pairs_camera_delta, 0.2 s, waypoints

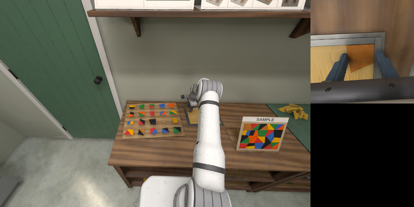R 306 44 1058, 0 67 74, -7 -74 67, 53. Base. Camera 1568, 0 -72 -70

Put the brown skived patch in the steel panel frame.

position x=-1 y=+2 z=-5 rotation rx=+0.6 ry=-0.2 rz=+0.2 grip=-1 | base forward=+0 left=+0 turn_left=+0.0
